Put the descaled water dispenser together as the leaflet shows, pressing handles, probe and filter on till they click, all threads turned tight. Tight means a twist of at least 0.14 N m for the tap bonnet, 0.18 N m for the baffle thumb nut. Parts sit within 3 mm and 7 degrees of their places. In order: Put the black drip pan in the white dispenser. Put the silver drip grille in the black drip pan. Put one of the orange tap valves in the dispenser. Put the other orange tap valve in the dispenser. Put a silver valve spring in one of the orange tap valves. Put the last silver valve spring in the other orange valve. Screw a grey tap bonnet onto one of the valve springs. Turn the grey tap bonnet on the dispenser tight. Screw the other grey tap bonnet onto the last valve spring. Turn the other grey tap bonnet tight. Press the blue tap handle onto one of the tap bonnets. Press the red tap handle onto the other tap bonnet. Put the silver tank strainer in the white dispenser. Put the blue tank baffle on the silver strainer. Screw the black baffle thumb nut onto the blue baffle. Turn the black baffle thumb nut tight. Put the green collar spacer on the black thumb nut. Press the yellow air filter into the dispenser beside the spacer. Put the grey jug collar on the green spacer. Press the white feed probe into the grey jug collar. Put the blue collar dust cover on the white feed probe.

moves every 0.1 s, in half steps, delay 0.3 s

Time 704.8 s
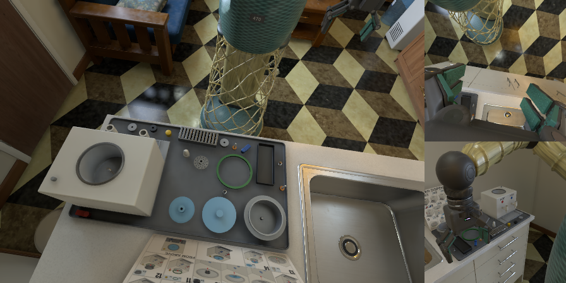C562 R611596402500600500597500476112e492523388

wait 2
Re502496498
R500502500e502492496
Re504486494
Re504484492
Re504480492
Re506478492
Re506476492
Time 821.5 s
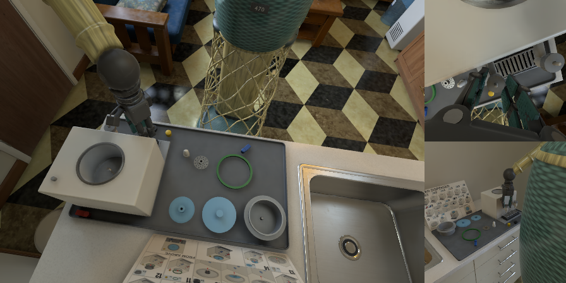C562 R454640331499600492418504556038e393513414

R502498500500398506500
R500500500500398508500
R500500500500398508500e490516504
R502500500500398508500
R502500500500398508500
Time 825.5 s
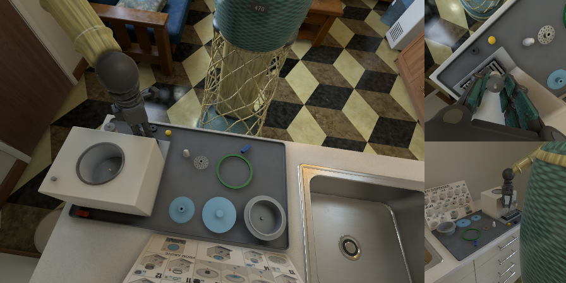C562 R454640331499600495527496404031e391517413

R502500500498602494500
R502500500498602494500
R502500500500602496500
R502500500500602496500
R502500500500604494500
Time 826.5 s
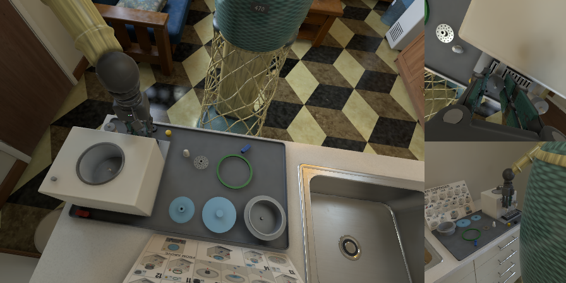C562 R454640331499600495400499500031e397509410

R504500500498602496500
R502500500498604494500
R502500500498604494500
R502500500498606496500
R504500500498606496500
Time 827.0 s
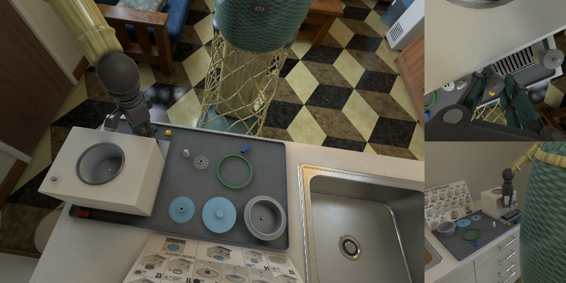C562 R454641331499600496451503587031e404502407

R504500502496602496510
R504498502496572496507
R502498500
R500498500498474502500
R498500500496426506500
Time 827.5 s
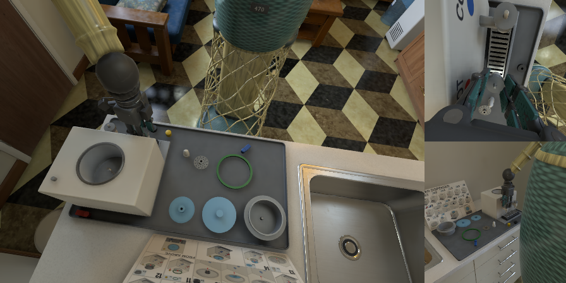C562 R454641331499600494543506590042e413493403

R500500500498402508500
R500500500500396508500
R502498500500394506500
R500500500500394506500
R500500500500396508500
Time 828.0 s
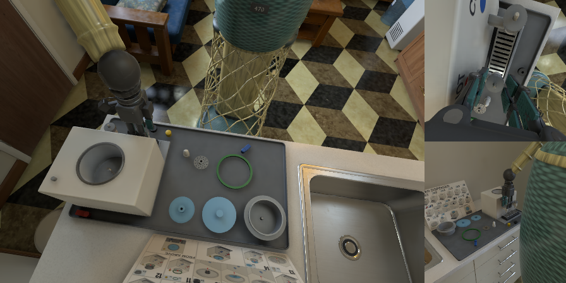C562 R454640331498600492495508600038e407498407

R500500500500396508500
R502500500500394508500
R502498500500394508500
R500498500500396508500
R500500500500396508500
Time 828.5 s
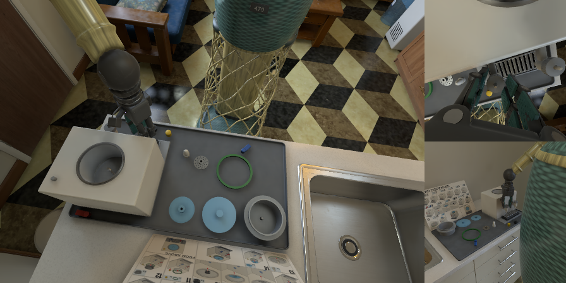C562 R454641331499600492413503550038e400505410

R502500500502396508500
R502500500502398508500
R502500500500400508500
R500500500500400506500
R500500502500400506500
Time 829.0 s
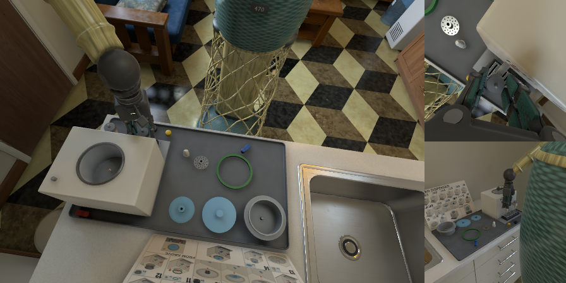C562 R454640331499600492411495455038e396510412

R500500500500400508500
R502500500502400508500
R502498500502400508500
R502498500500400508500
R502500500500400508500
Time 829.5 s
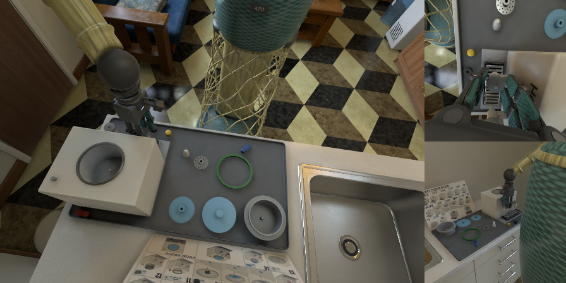C562 R454641331499600492484492402038e393514414

R500500500500400506500
R500500500502400506500
R500500500502402508500
R502500500502402508500
R502498500502408506500
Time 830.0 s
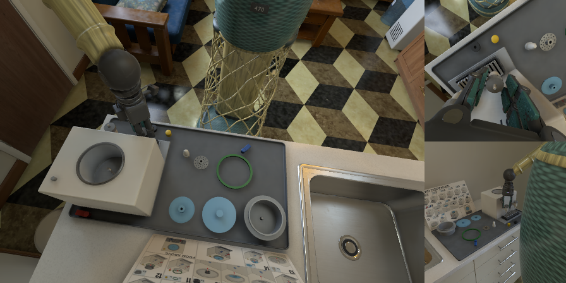C562 R454640331499600492571495430038e391517415

R502498500502440504500
hold
hold
hold
R502500500500500500490
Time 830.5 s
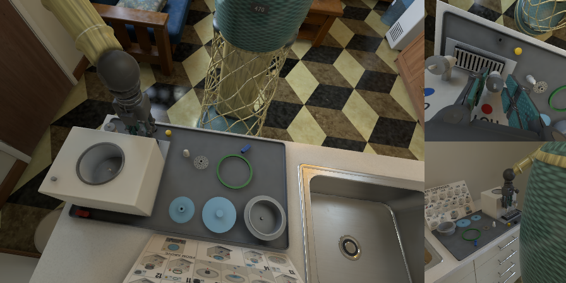C562 R454640331499600493600501495038e391518415

hold
hold
hold
R502500500502520498500
R502500500502558496500
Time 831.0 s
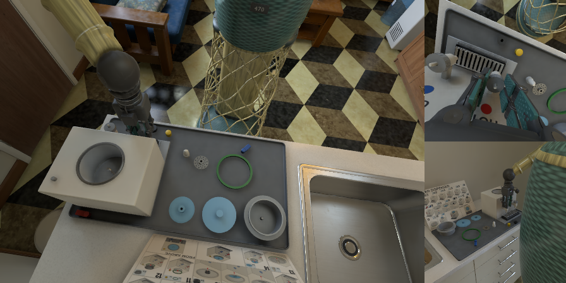C562 R454640331499600493600501495032e391518415

R502500500502588494500
R502500500502598494500
R502500500500600494500
R502500500500600494500
R502500500498600494500
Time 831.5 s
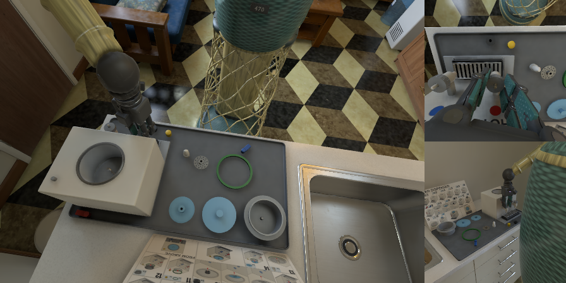C562 R454641331499600495581498442031e392516413

R502500500498600496500
R502500500498600496500
R502500500498600494500
R502500500498600494500
R502498500498600496500
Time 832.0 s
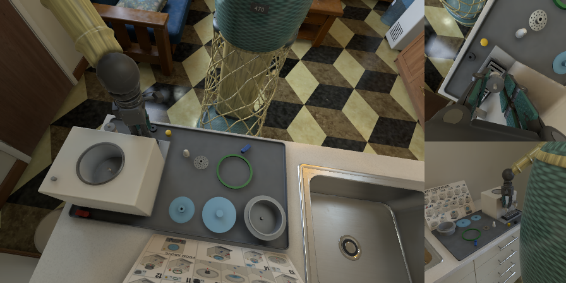C562 R454641331498600496501496400031e396512411

R502498500498600496500
R502498500498600496500
R502498500500600496500
R502498500500600496500
R502500500500600496500
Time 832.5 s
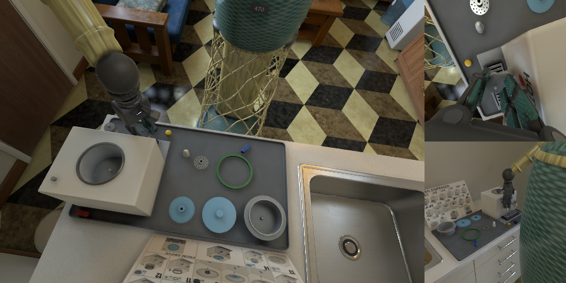C562 R454641331499600495419496441031e399507410

R502500500500600496500
R502498500500600494500
R504498500500602494500
R504498500500602496500
R504498500500602496500
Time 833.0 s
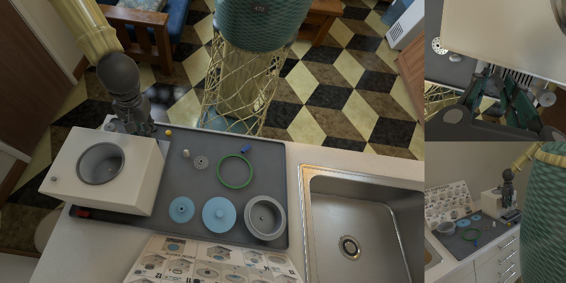C562 R454641331499600495402500521031e405501407

R504498502500596496500
R504498502496580498500
R504498502496554498500
R504498502498528498500
hold
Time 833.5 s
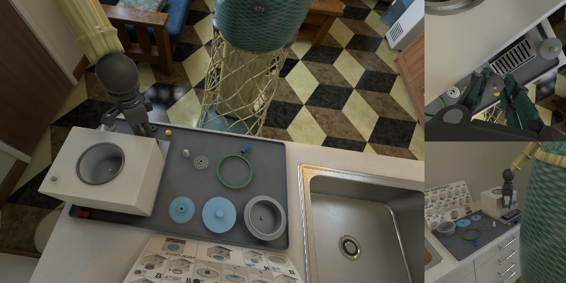C562 R453641331499600495456504589032e413493403

hold
hold
R502498502500530498500
R502498502500556496500
R504498500500542498500
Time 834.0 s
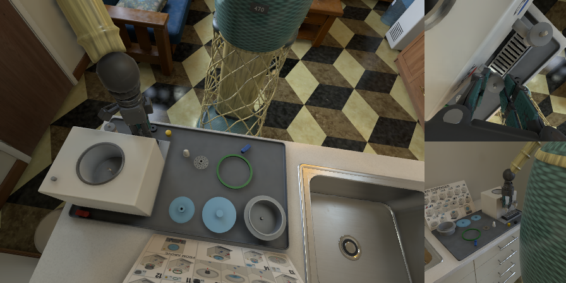C562 R454641331499600494473506596031e418490401

hold
R504498502498504500500
hold
hold
R504498502500532498500
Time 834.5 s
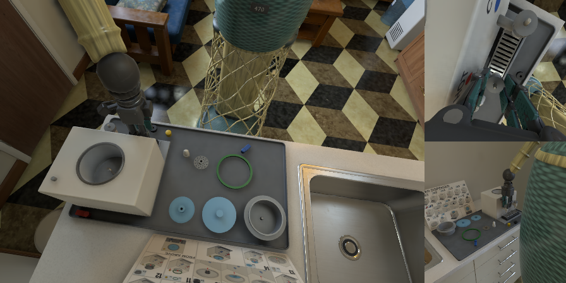C562 R454641331499600493500507600032e422487399

R504498502500558496500
R504498500500542496500
R504498502500516498500
R502498502
hold
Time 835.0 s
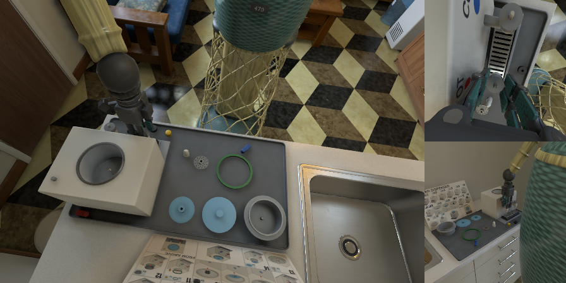C562 R454641331499600494525506597032e426485398

R502498502500500500510
R502498502500500500506
hold
R500500500
R500500500500492502500
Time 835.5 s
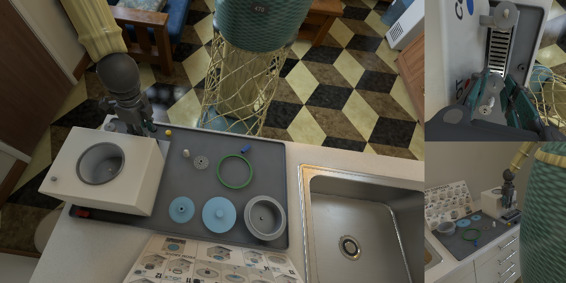C562 R454641331499600494528506596038e426484398

R500500500498456504500
R502500500496418506500
R500500502498402506500
R500500500500398506500e447534524
R500500498502398506500
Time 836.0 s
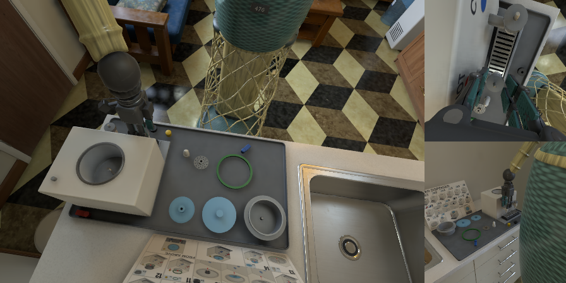C562 R454641331499600493506507600038e425485399

R502500498504404506491
R502498500502440504500
R500498500
R502498500500496500500
R502498500500506500500
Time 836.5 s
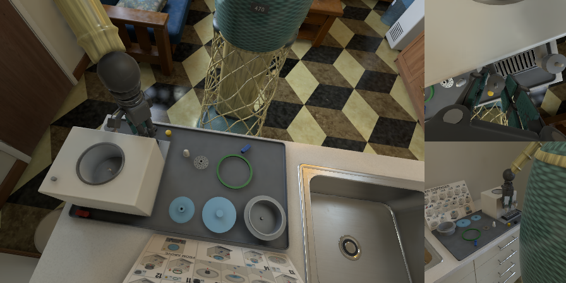C562 R454641331499600494423503564032e410496405

R502498500502542498500
R502498500502578496500
R504498500500582496500
R504498502498566496500
R504498502498540496500
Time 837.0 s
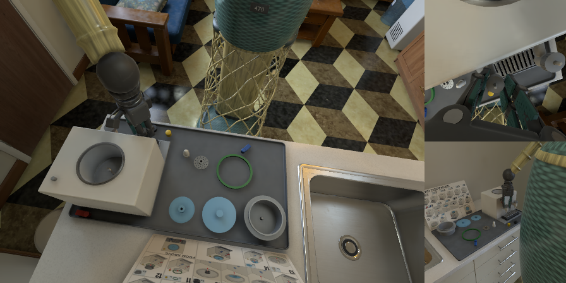C562 R454641331499600495444504583032e413493403

R502498502498516498500
hold
hold
R502500502500530498500
R502500502500556496500e538476483
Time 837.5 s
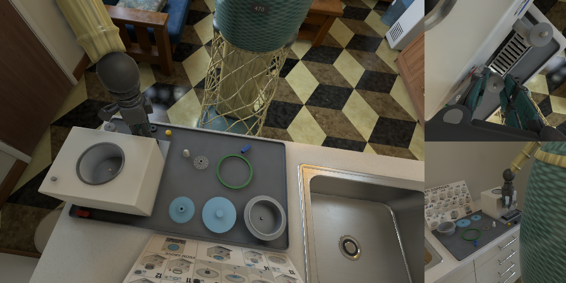C562 R454641331499600494473506596031e417490401

R502498500500544498500
hold
R504498502
hold
R504498502498506500500
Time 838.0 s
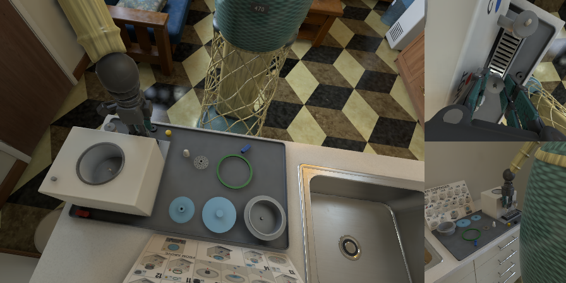C562 R453641331499600494500506600032e423486399

R504498502498530498500
R504498500500554496500
R502498500500542498500
hold
hold
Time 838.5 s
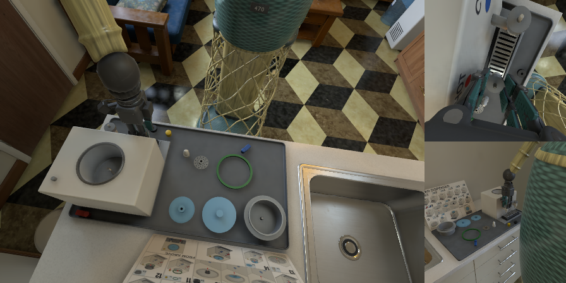C562 R454641331499600494521506598032e427484397

R502498502500502498500
hold
hold
R502498502500500500510
R502498502500500500506
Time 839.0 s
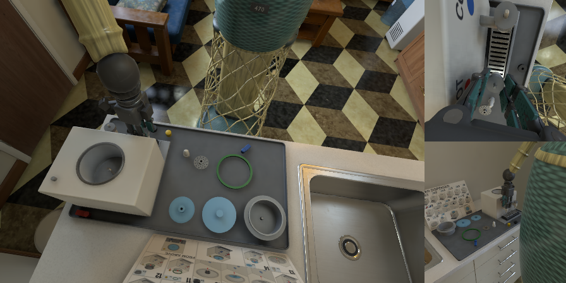C562 R454641331499600494528506596032e428484397

hold
hold
R500500500500494500500
R500500500498458502500
R500500500496420506500
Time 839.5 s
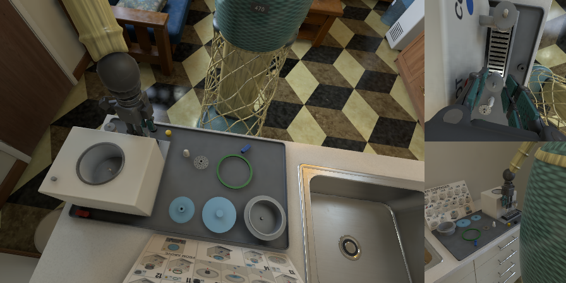C562 R454641331499600494528506596038e428483397

R500500500498404506500
R500500500500402506500
R500500498500402508500
R502500500500400508500
R502500500500400506500
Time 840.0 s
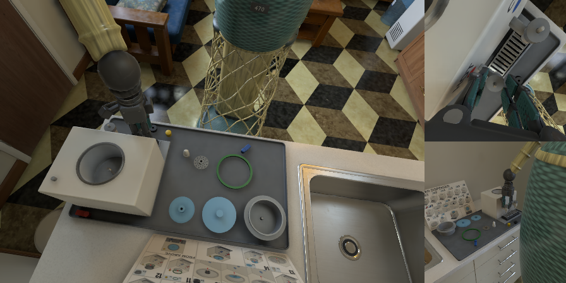C562 R454641331499600492461507592038e416490402

R500498500500402506500
R500500500500402508500
R502500500500400508500
R502498500500400506500
R502498500500402506500
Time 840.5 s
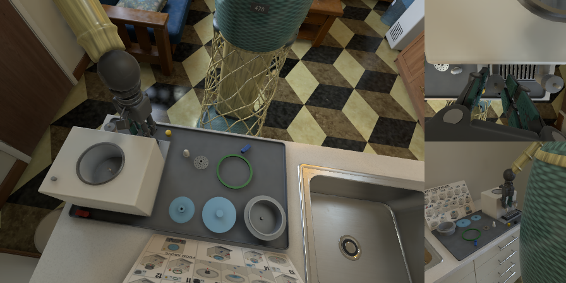C562 R454641331499600492403500523038e406499407

R500500500502402506500
R500502500504408506491
R500500500504442504500
hold
R502500500500496500500
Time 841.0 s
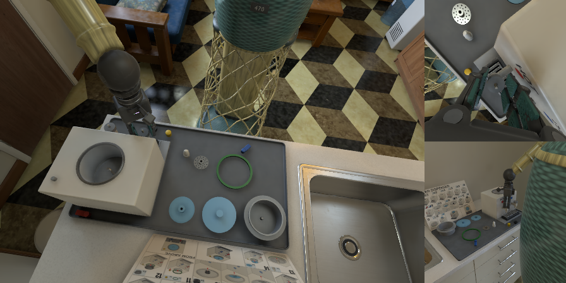C562 R454641331499600493423495437033e399506410

R502500500500506500500
R502500500502540498500
R502500500502576496500e522478487
R502500500502596496500
R502500502500600496500
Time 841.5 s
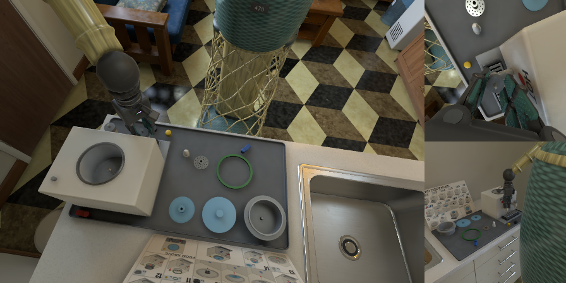C562 R454641331499600494421496439032e400506409

R502500500500600496500
R502500502500600496500
R504498500500600498500
R504498500500600496500
R504498506500602496500e545462481
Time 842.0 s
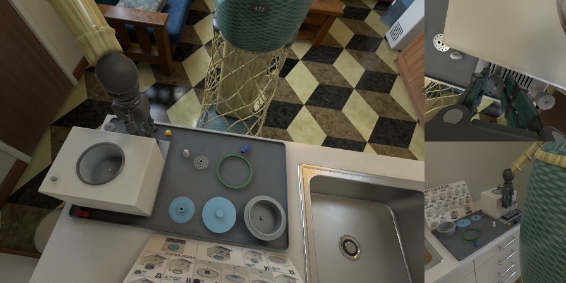C562 R454641331500600495403501525032e407499406

R504498500500598496500
R502498500498584496500
R502498502496564498500
R504498504498538498500
hold
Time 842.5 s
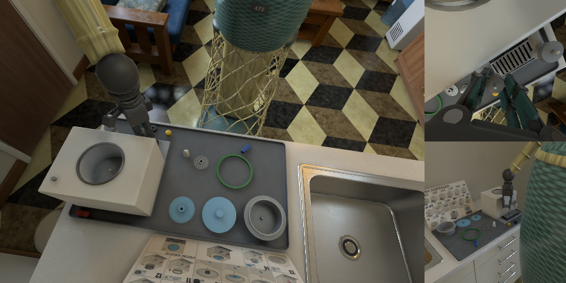C562 R453641331499600495451504587032e416492401

hold
R502498502498532498500
R502498502498558496500
R504498500500542498500
R504498502500518498500
